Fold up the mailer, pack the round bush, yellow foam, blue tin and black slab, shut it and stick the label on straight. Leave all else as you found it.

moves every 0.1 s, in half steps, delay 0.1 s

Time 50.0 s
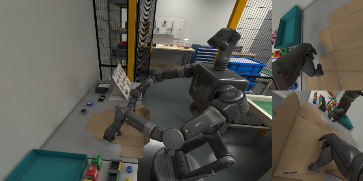C529 R497676442500600499459499409074t516486622i515605623m506544574r490540566l478539560e558607516 L471669389523597507592476530024t517480607i517426608m506457574r490459566l478461559e548618349

Ri500489503 L500530500
Rt498507502i500488504 L500544502
Ri501487503 L500546502
L505536503
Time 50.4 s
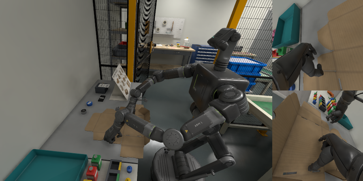C529 R497676441499600499460498409074t515484621i515603625m506544574r490540566l478539560e558607516 L471675389523597507592475530024t517480607i517426608m506457574r490459566l478461559e549620350

Rt498508502i501489502 L511518505e507506493
L517504506e508504487
L521502505
L515500506
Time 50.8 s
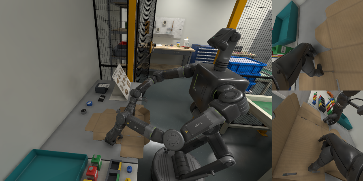C529 R497676441499600498459498409074t515484621i515602624m506544574r490540566l478539560e558607516 L472678390523597507592476530024t517480607i517426607m506457574r490459566l478461559e549621349

L510496503i500501500
L507488503i500504500
Ri501489503 L505480503
L503474506i500507499
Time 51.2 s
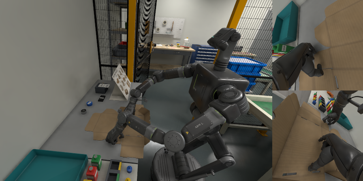C529 R497676441499600498459498409073t515485622i515602624m506544574r490540566l478539560e558607516 L474676391523597507592476530027t517481607i516420609m506457574r490459566l478461559e550621348

L503472508i501508498
L504472512i501509498
L504472514i501510497
L504480514i501510497
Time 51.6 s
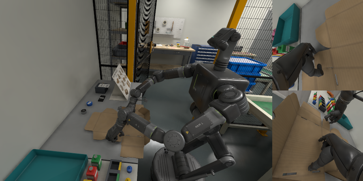C529 R497676441499600498459498409073t515485622i515602625m506544574r490540566l478539560e558607516 L474671391523597507592476531027t517481607i516422609m506457574r490459566l478461559e549620348

Li501510497
hold
Li501509498
Li501509498
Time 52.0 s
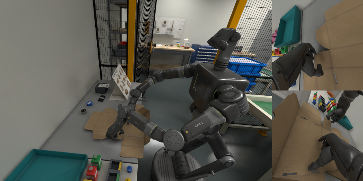C529 R497676441499600498459498409073t515485622i515602625m506544574r490540566l478539560e558607516 L474669392523597507592476531025t517480607i516424607m506457574r490459566l478461559e549619348

Rt497507501 Li501509498
Li501509498
Li501509498
Li501509498
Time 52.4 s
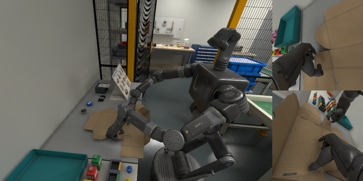C529 R497676441499600498459498409073t515485622i515602625m506544574r490540566l478539560e558607516 L474669392523597507592476531025t517480607i516425607m506457574r490459566l478461559e549619348

hold
hold
L497506496
L485510482
L483518468
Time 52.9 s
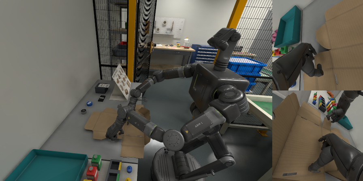C529 R497676441499600498459498409073t515485621i515602625m506544574r490540566l478539560e558607516 L473670392523597507592476530023t517480607i517428607m506457574r490459566l478461559e549619348

L488526461i500504500
L497534468i499495502
L501540482i499493502
L508532499i499493501
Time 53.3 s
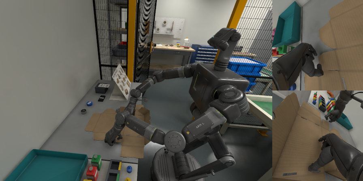C529 R497676441499600499459498409073t514485621i515602625m506544574r490540566l478539560e558607516 L472675385524597507592475530022t516480607i517431607m506457574r490459566l478461559e549619347

Ri501490502 L512516510
L517504518
L519500517
Ri501489503 L519500517
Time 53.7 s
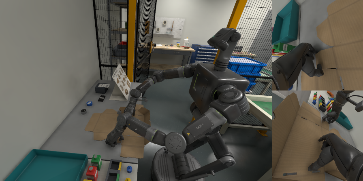C529 R497676441499600499459498409073t514485621i515603624m506544574r490540566l478539560e558607516 L474678387523597507592476530024t517480607i516425607m506457574r490459566l478461559e551622346

L519500518
L516502512500510502500
L513502504499524506500i500502500e510502472
Ri501489502 L508496501499524506500
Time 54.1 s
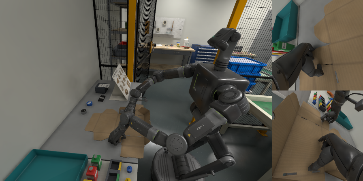C529 R497676441499600499459498409073t515485621i515602625m506544574r490540566l478539560e558607516 L478678389523597506593477527025t517480607i516424608m506456575r490459566l478461559e553623346

L505484505499514504500
Rt498508502 L502472512i501503499
L503462518i501504499
L502458528
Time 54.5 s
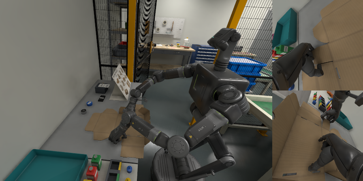C529 R497676441499600498459498409073t515485621i515602625m506544574r490540566l478539560e558607516 L478674390520598504596479519025t517481607i516424608m506457574r490459566l478461559e553622342

L502454540
L503458550i501504499
L504468556
L502480558504500499500i500502499
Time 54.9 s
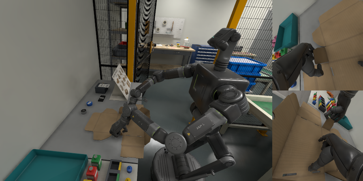C529 R497676441499600498459498409073t515485622i515602625m506544574r490540566l478539560e558607516 L479667397520598504596479519024t517481607i517427608m506457574r490459566l478461559e551621345

L503490560508500501500
L502502558512498502500
Rt499507501 L504514558519496503500
L501526550523494505500i500499500
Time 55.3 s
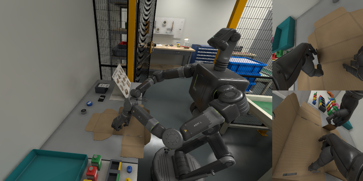C529 R497676441499600498459498409073t515485622i515602624m506544574r490540566l478539560e558607516 L480665409519598510596479519023t517480607i517428607m506457574r490459566l478461559e549621352

L502536544523494505500e518522510
Ri500489503 L501546536521496503500
L502552530517498504500i500499500
L501528524510498503500
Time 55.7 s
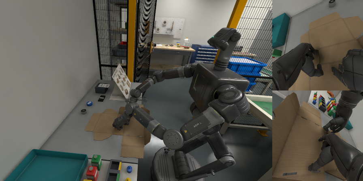C529 R497676441499600499460499409073t515485621i515603625m506544574r490540566l478539560e558607516 L481674419516595525596479519024t517480607i517427607m506457574r490459566l478461559e553626355

L501484518i500499501
L498450516i499499501
L500442514i499499501
L507444507495506505500
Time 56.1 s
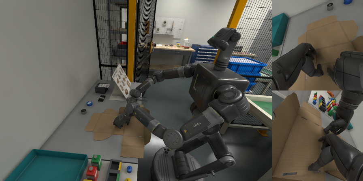C529 R497676441499600499460499409073t515485621i515603625m506544574r490540566l478539560e558607516 L481668422515595527596479519024t517480607i516426608m506457574r490459566l478461559e552626356

L518444495490514512500
L528446486484518518500
L532450483483520521500
L525464488486514514500e498490470
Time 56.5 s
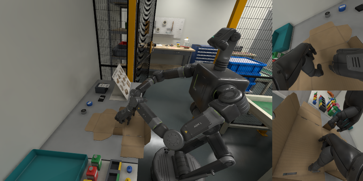C529 R497676441499600499460499408073t515485621i515603625m506544574r490540566l478539560e558607516 L485658421508598519599489512025t517480607i516425608m506457574r490459566l478461559e552624353

L511482494
L500496500498502500500
hold
hold
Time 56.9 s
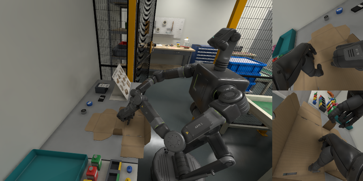C529 R497676441499600499460499409073t514485621i515602625m506544574r490540566l478539560e558607516 L487655420504599514600495507025t517480607i516425608m506457574r490459566l478461559e551623349

hold
Rt500507502 L498500498
Ri501490502 L496500499
hold
L496500499
Ri501490502
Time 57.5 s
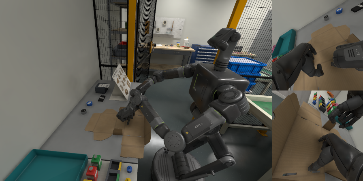C529 R497676441499600498460498409073t515485621i515602625m506544574r490540566l478539560e558607516 L487655419504599514600495507025t517480607i516425608m506457574r490459566l478461559e551623349

hold
hold
hold
hold
Ri501489503
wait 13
Ri500489502
L503498495500502502500t500503500i500497499
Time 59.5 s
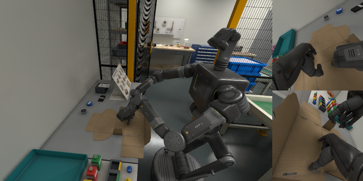C529 R497676441499600499460498409072t515486622i516602625m506544574r490540566l478539560e558607516 L487655419504599514600495507025t517480607i516425608m506457574r490459566l478461559e551623349

L527490476498508514500t499509506i499492506
L556482454498516527500t499512513i499487515
L576476438497520535500t498514516i499484516
L580474436497522537500t499517511i500484510
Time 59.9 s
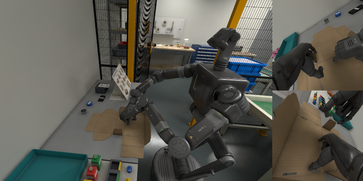C529 R497676441499600499460498408072t515486622i515603624m506544574r490540566l478539560e558607516 L495652412491599513600509499045t516493619i515410622m506457574r490459566l478461559e558625336

L580476436495522537500t502517504i500486502
L578478436495522535500t502513500i501490499e577482390
L576478437495522535500t500507499
L576478436497522535500t498504499
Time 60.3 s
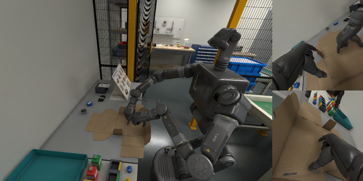C529 R497676441499600499460498408072t515486622i515603624m506544574r490540566l478539560e558607516 L508647401471595513594531486069t517510624i515396624m506457574r490459566l478461559e569625321

L570482441497520533500
L560492451498518527500
Ri501489503 L536514469498512516500
L514538486
